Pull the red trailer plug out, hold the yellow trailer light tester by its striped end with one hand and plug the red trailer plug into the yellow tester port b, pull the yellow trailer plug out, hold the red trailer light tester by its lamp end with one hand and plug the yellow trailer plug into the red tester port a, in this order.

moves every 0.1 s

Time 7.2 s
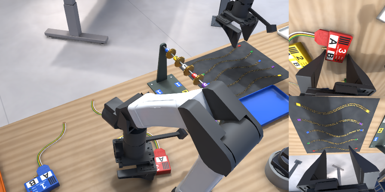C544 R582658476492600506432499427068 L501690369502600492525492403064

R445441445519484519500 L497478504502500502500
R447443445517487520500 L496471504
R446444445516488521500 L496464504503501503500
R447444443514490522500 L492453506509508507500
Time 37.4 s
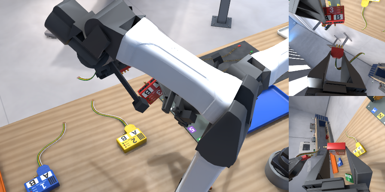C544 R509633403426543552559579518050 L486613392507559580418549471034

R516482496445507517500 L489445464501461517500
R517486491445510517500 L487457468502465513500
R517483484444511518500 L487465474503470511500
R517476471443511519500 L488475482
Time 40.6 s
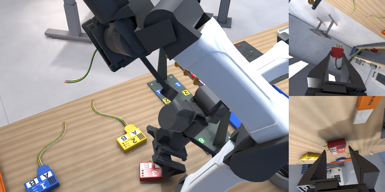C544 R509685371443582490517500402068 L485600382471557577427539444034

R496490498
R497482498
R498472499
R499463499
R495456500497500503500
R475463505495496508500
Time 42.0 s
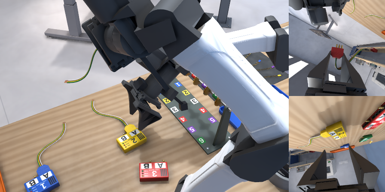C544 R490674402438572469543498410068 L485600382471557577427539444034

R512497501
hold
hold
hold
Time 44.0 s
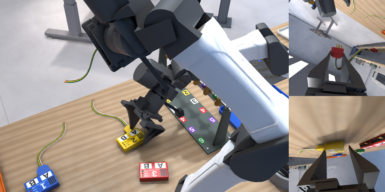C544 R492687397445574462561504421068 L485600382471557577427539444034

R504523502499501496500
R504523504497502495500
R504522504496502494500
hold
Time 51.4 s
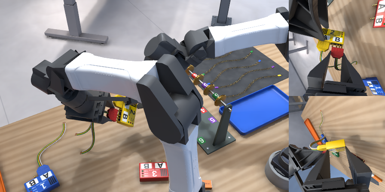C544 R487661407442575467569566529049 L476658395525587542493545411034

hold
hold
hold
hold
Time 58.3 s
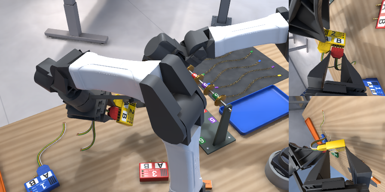C544 R486660407440573467566568532049 L477659397523588542494545411034

R455334483496493560500 L539513491490503488500
R456295471494488575500 L548510490489504483500
R459248455492481592500 L560509490488505477500
R472201441491475609500 L572507490487506470500
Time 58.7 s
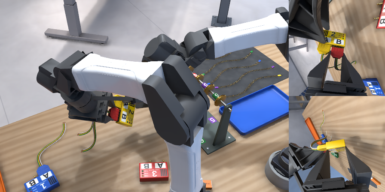C544 R485660407439572467565570531049 L477660397522588542494545411034

R491153426490468626500 L585503490486507464500
R520106412491461645500 L598499490485508458500
R547069400492455660500 L608497490484509452500
R500500499500500500500 L500500500500500500500
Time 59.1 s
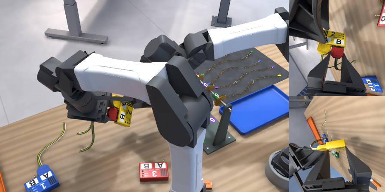C544 R482658406435567466560574532049 L477660396519589542494543410034

R504503500
L501499500501500498500
R496499503499503492500
hold
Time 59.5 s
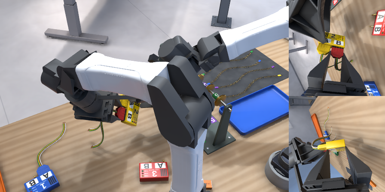C544 R488658405433566465555575536049 L480658396523587543496545411034

R469499503
hold
R490492500
hold
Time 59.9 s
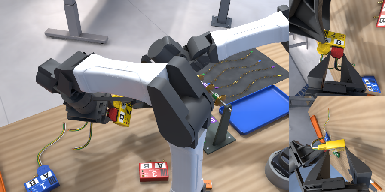C544 R484661406435568466558573535049 L476659396517588543496545411034

hold
hold
hold
hold
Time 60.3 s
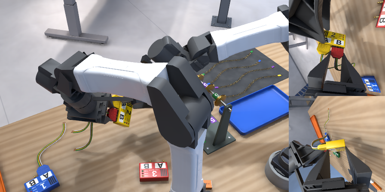C544 R484661406435568466558573535049 L476659396517588543496545411034

hold
hold
R475456496496500518500 L512509501496503497500
R463424492495498531500 L518514500494504495500
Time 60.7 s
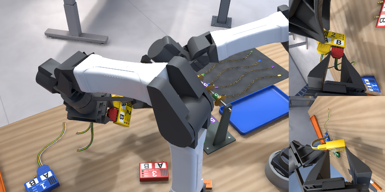C544 R484661406435568466558573535049 L476659396517589543496545411034

R455389486494495544500 L524515498493505494500
R449352478493492557500 L530515496492505492500
R450306464492486574500 L538516495491506489500
R457258448491479591500 L547518494490507485500
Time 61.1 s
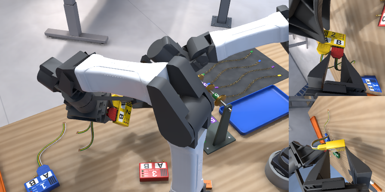C544 R483660406433566466557575534049 L475660396516589543495544410034

R474209435491472609500 L555519494489508481500
R495164422491465624500 L565521495488509477500
R518133413492460636500 L573521495487510472500
R543107404492456645500 L581522495486510467500
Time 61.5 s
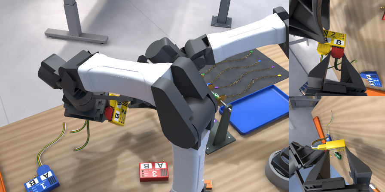C544 R478659407428561465551579533049 L473660397509590543493543410034

R500500500500500500500 L500500500500500500500
R503501499 L503500499
hold
R502505504
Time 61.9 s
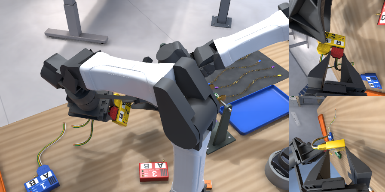C544 R483659406425556463543582537049 L476659396512589543493544410034

hold
hold
hold
hold
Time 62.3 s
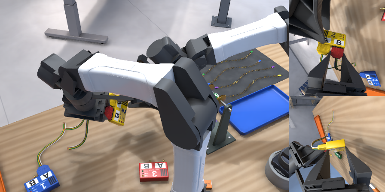C544 R481661407431564465553577536049 L473659397508589544494544411034

hold
hold
hold
hold
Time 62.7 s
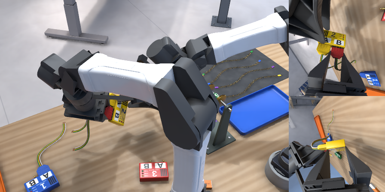C544 R481661407431564465553577536049 L473659397508589544494544411034

hold
hold
hold
R479459498497501516500 L508512497497503496500
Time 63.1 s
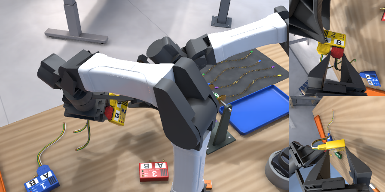C544 R481661407431564465553577536049 L473659397508589544494544411034

R467425494496499528500 L514517494494503494500
R459389487495497541500 L522518494493504492500
R455352479495493555500 L531519494491505490500
R458304465494487571500 L541521494490506486500
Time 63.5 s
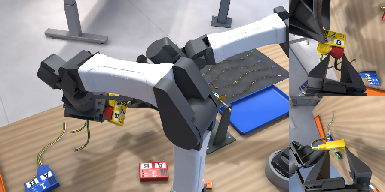C544 R480660406431563465552578536049 L472659397507590544494544411034

R467254450493480589500 L551524494489507482500
R484205434493472606500 L560526494488508478500
R506159418493465623500 L569527494488508473500
R532123406494459636500 L579526493487509468500
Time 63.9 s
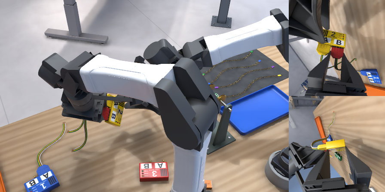C544 R476660407427559465548581534049 L471661397503590543493543410034

R501501500500500500500 L502500500500500499500
hold
L509501498
hold
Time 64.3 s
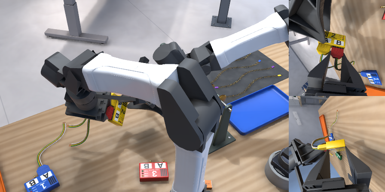C544 R480659406424554463541583538049 L473659397505590544492544411034

hold
L494506501
hold
R494497502
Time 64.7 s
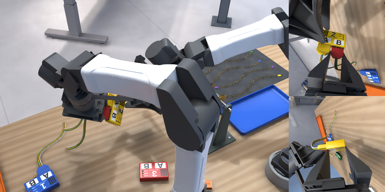C544 R479661407429561464549579537049 L471659397502590544494544411034

hold
hold
hold
hold
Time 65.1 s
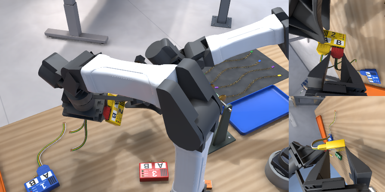C544 R479661407429561464549579537049 L471659397502590544494544411034

hold
hold
R482446498497500516500 L508507495497503497500
R472401493497497531500 L514511491496504495500
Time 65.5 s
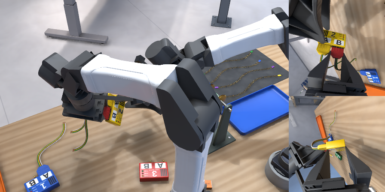C544 R479661407429561464549579537049 L471659397502590544494544411034

R463375482496495543500 L521513494493504491500
R456350469494493556500 L529516497491505486500
R459306453493487573500 L541518496490506481500
R465273441492482584500 L553520494489507477500
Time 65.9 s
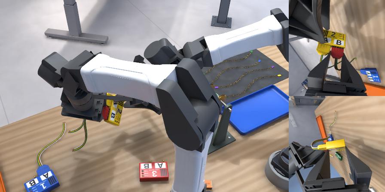C544 R476660407428559464548580536049 L470660397501590544493544410034

R470267440492481585500 L558520494489507475500
R475266440
hold
hold
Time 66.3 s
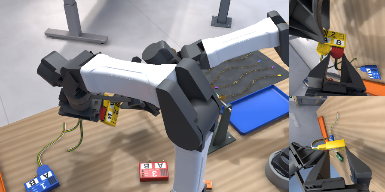C544 R474660406426556464545582535049 L468660397499590543492542410034

R500500500500500500500 L500500500500500500500
hold
hold
hold
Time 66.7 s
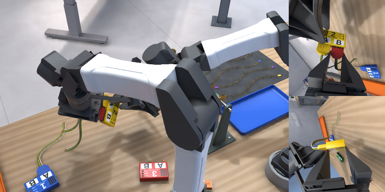C544 R474661406426557464545582537049 L467660397496590543492542410034

hold
hold
hold
L503500500500500498500
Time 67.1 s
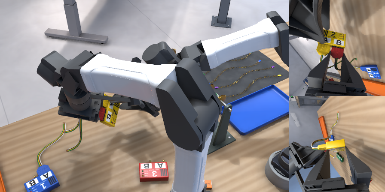C544 R475662407427558464546581537049 L467660397496590543492542410034

L501500500500500500500
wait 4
R498494499
R499498500500500500500
R500500500
hold
hold
R492448496500497516500 L507504494498501498500
R484402492499494530500 L514509489496502496500
R476376481498493542500 L525513488493503492500
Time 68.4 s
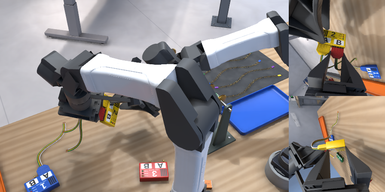C544 R475662407426557464545581536049 L467660397496590543492542410034

R471352467496490554500 L538518488490503487500
R476307451495484571500 L548520488489504483500
R484266437494478585500 L550521488489504482500
R487258434494477587500 L550522489489505481500
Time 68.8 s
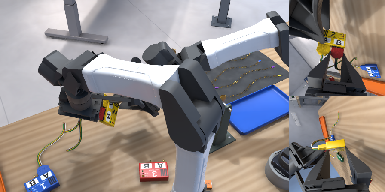C544 R474660406424555464543583536049 L467660396494590543491542410034

R490260433494477586500
hold
hold
R500500500500500500500 L500500500500500500500
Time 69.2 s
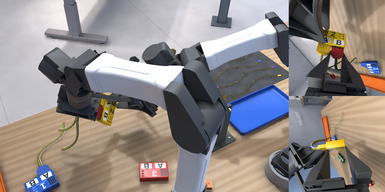C544 R472658406422551463538585536049 L466659396491590543490542410034

hold
hold
hold
hold
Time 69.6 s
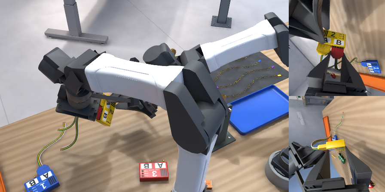C544 R472661406423552463539584537049 L465659396489590543489542410034

hold
R499491500
R499493499
R498496498500500502500
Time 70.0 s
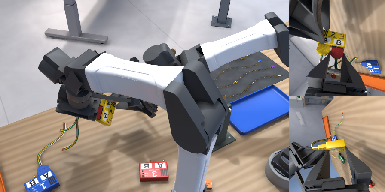C544 R472661406423552463539584537049 L465659396489590543489542410034

R498497498
hold
hold
R498497499
hold
L502500500500500499500
L500500500500500500500
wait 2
R493445497500497516500 L510504493498502496500
R490396494500494531500 L520507486496503492500
R490359488500491543500 L530511481494505488500
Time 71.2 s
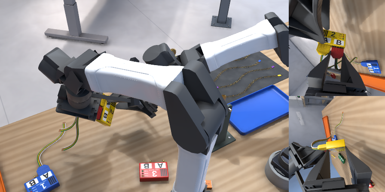C544 R472661406423552463539584537049 L465659396489590543489542410034

R492324477500487556500 L541515478492506483500
R500282458498481572500 L553518478489507477500
R512238438496476589500 L564520480487508470500
R534196420495470606500 L575521483484509464500
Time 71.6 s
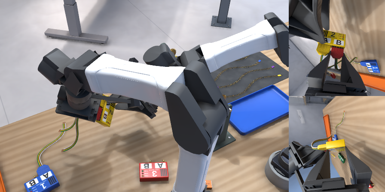C544 R471659406421548462535586537049 L466658395490590543489542410034

R560156403494464622500 L587522484482509457500
R594122391494458638500 L599522484481510451500
R633093380496451652500 L612526483480510444500
R676071371498445666500 L625528482479511437500
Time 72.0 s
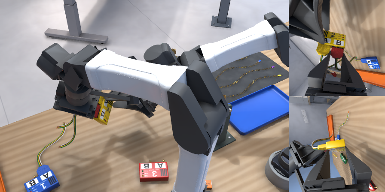C544 R469654405417541462528589535049 L465656395489590542488541409034

R502504500500500498500 L500500500500500500500
R503507501 L498496502502500502500
R504509505502502493500
R495501501500503498500
